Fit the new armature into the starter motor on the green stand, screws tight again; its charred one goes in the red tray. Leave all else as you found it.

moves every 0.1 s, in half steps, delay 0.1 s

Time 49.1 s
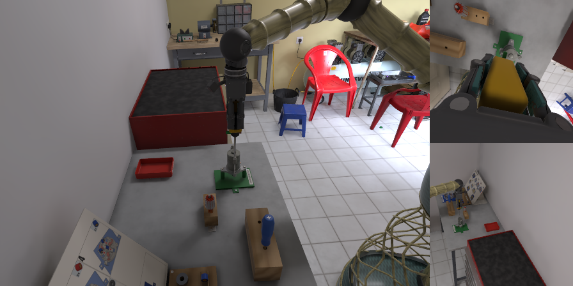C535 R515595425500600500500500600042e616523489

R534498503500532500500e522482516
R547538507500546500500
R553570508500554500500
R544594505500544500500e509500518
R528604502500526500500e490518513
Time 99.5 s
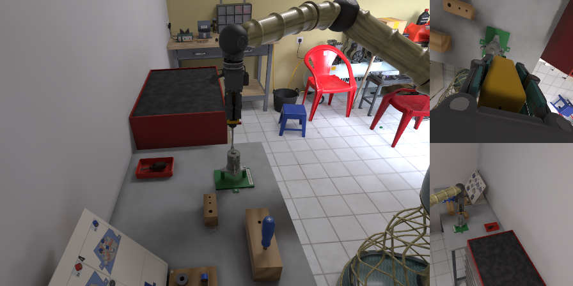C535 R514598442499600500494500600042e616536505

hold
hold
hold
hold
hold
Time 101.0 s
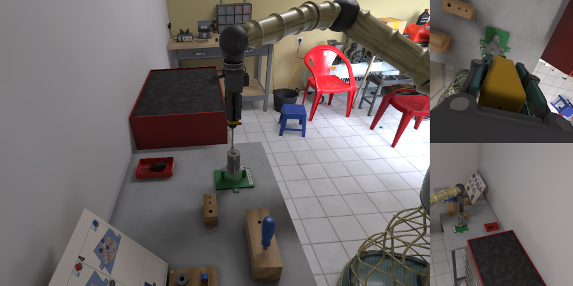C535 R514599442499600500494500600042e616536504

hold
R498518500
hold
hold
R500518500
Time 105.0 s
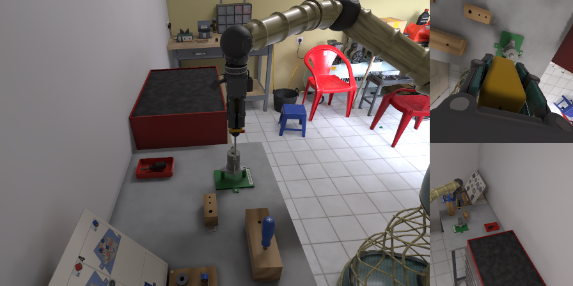C535 R515596424500600500494500600042e612533495

hold
R500500500
R500506500
R498510500
R498512500
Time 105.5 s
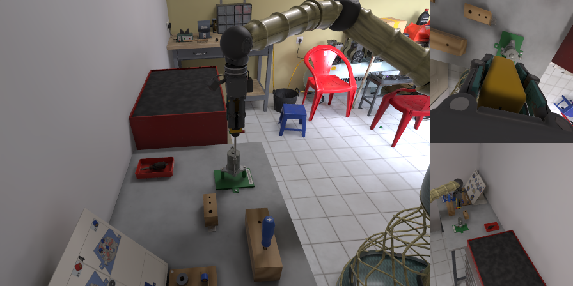C535 R515597425500600500494500600042e612534495

R500512500
R502512500
R500514500
R498516500
hold
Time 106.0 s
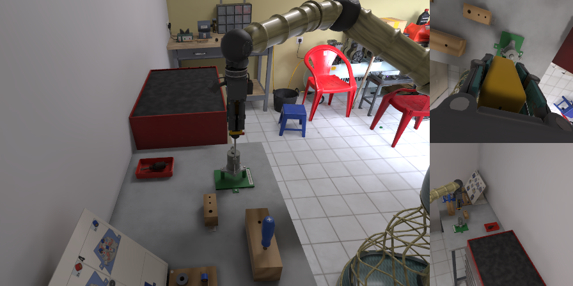C535 R515599425500600500494500600042e612534495

hold
R500516500
hold
hold
hold
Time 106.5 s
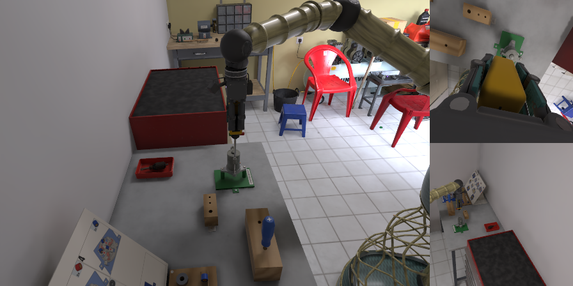C535 R515599425500600500494500600042e612534495

R500516500
hold
hold
R500516500
R500518500
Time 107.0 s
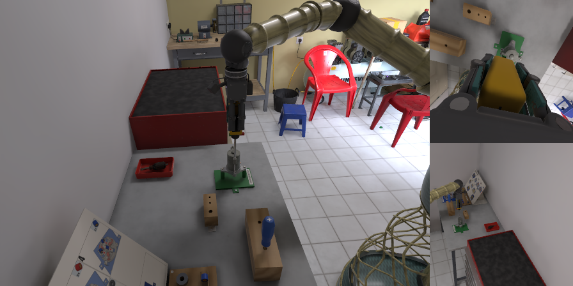C535 R515599425500600500494500600042e612534495

hold
R498516500
R498516500
hold
R500518500
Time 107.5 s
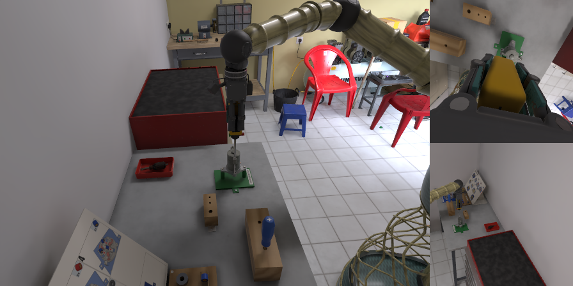C535 R515599425500600500494500600042e612534495

hold
hold
hold
hold
hold
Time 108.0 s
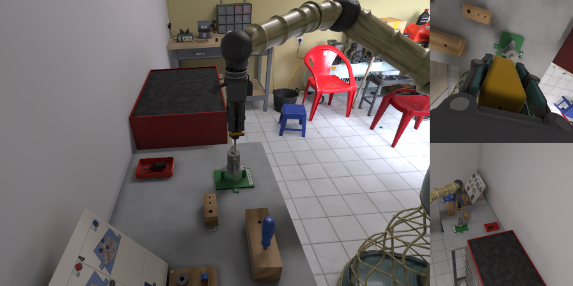C535 R515600425500600500494500600042e612534495

R500516500
hold
R500518500
hold
hold
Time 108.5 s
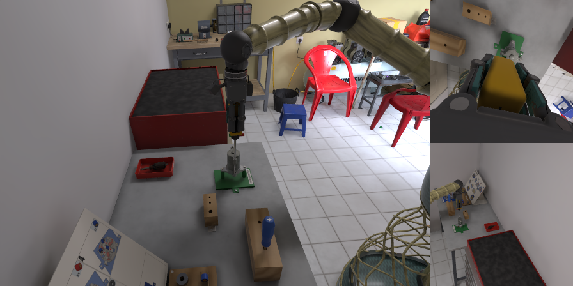C535 R515600425500600500493500600042e612534495

hold
hold
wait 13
R498510500500502498500
R498502500500498498500
R500484498500496500500
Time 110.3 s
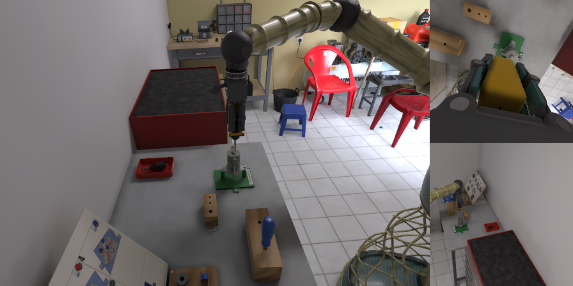C535 R515600425500600500491500600042e612534495

R503468492
R510462473
R516474448e494488475
R521498416500502500500e485494463
R527516391500504498500e480492446
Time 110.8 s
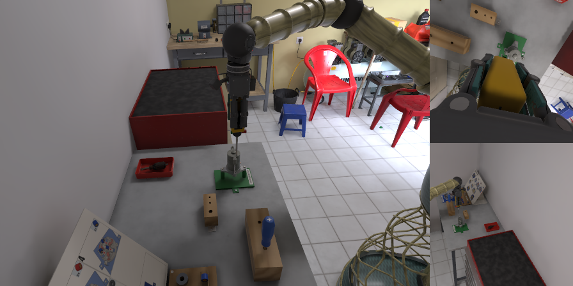C535 R517594419499600500490500599042e612531492

R533520380500504500500e478490436
R535518378500504500500e480492434
R535520380e479496430
R533522382498502500500e479498426
R529524395500504500500e482500432
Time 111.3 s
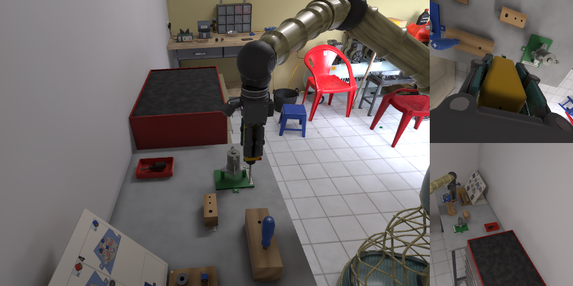C535 R525599387500600500493500600042e606529474

R524526413e485504443
R515532446
R508536477
R503524494
hold
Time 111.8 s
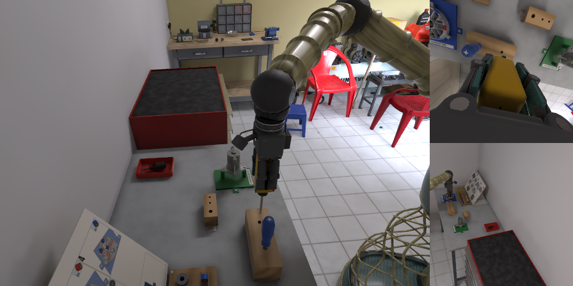C535 R530609368500600501495499600042e602531461

hold
R500496500
hold
R500498502
hold
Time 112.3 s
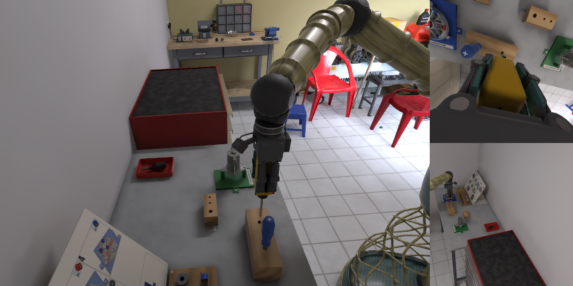C535 R530609368500600500495500600042e602531461

hold
R499512504498500500500
R499528506496500501500
R501536506e491520517
R502536502498500500500
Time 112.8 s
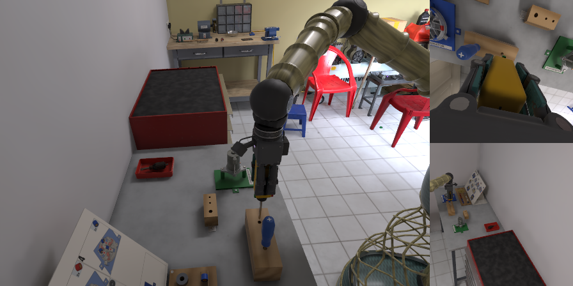C535 R530614369500600498495502600042e601533464

R500532500
R500522498
R502510498
hold
hold
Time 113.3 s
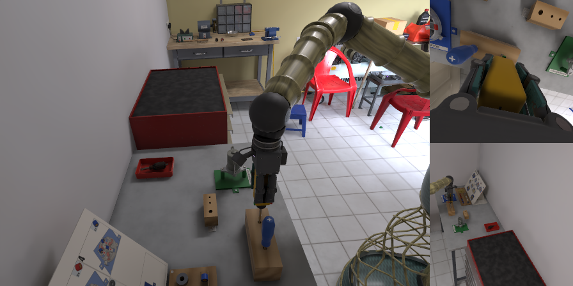C535 R530620369500600498495502600042e600536464

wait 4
R502498498
hold
hold
hold
R500512500
R500528500
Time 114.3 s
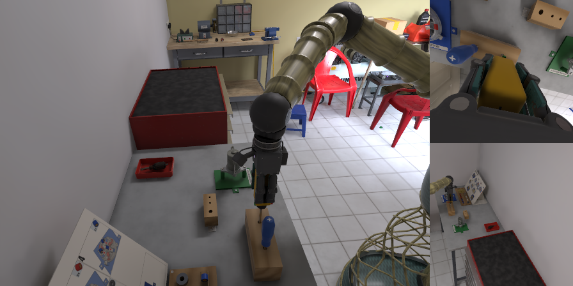C535 R530620368500600498495502600042e600536464

R500542500e490520500
R500546500e488524502
R500538500e492518501
R502524500e494510499
R502510500e498504500
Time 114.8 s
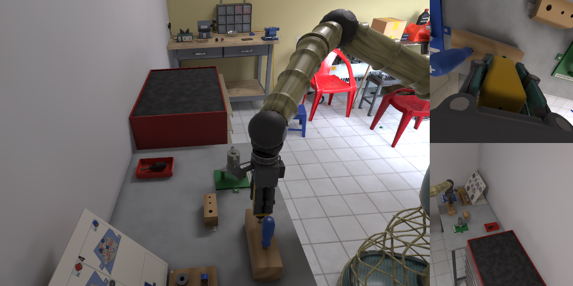C535 R530632369500600498495502600042e597541463

Re500500500
hold
hold
R500498500
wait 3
R500500500500500500528
hold
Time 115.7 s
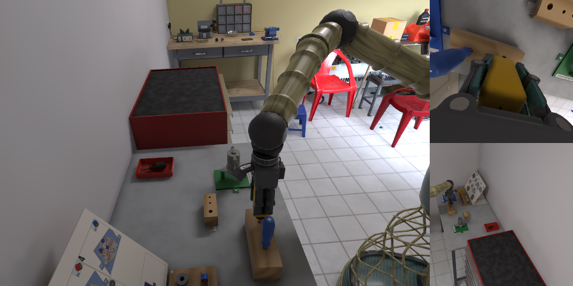C535 R530632369500600498495502600042e597541464

hold
hold
R500494498
R502478498
R502454500
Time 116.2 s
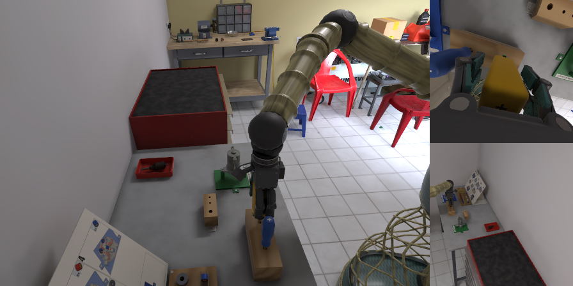C535 R530632369500600498495502600070e597541463

R500420500e518468503
R500394500e522460501
R500388500e524458500
R502400498e521462497
R500428498e515474496
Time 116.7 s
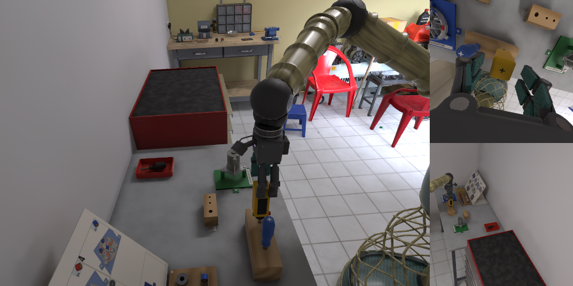C535 R530607369500600498495502600070e603530464

R500458500e509484495
R500484500e503496496
hold
hold
R500500500
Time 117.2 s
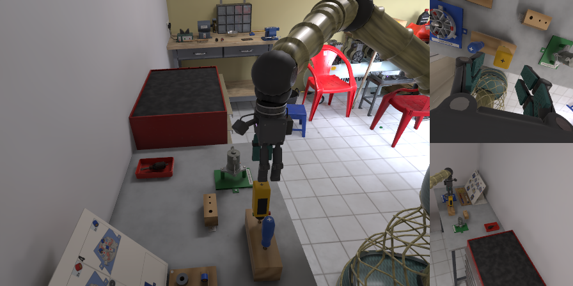C535 R530599369500600498495502600070e604528463

hold
hold
hold
hold
hold
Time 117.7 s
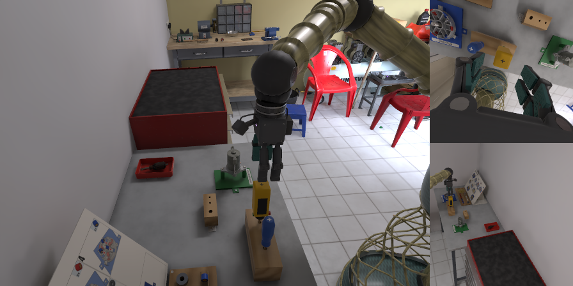C535 R530599369500600498495502600070e604528463

hold
hold
hold
hold
hold
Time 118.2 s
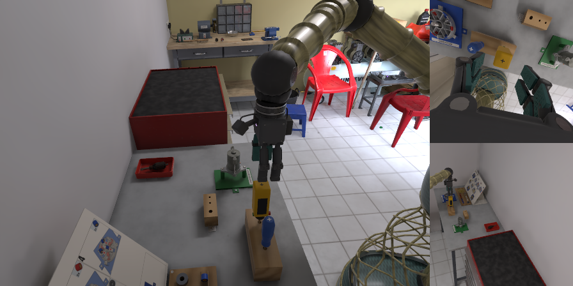C535 R530599369500600498495502600070e604528463

done
